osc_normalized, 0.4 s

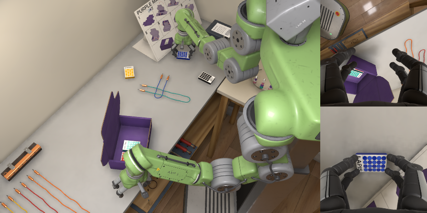R 315 -610 806, -1 -2 -100, 100 -1 -1, 62, tips 19 -41 146, 18 37 147, -18 35 147, -18 -43 146. L 455 224 934, 17 -4 -98, 82 56 12, 80, tips 18 48 146, 18 -48 146, -18 -48 146, -18 48 147. Base. Camera 297 644 2043, 7 -58 -81, -99 -11 0

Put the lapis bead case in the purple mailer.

[-0.001, 0.000, 0.039, 0.000, 0.000, 0.000, 0.31, 0.000, -0.030, 0.000, 0.000, 0.041, 0.002, 0.000, 0.045, 0.001, 0.000, -0.032, 0.003, 0.000, 0.000, 0.000, 0.000, 0.000, 0.000, -0.28, 0.000, 0.000, 0.000, 0.000, 0.000, 0.000, 0.000, 0.000, 0.000, 0.000, 0.000, 0.000, 0.000, 0.000, 0.000]
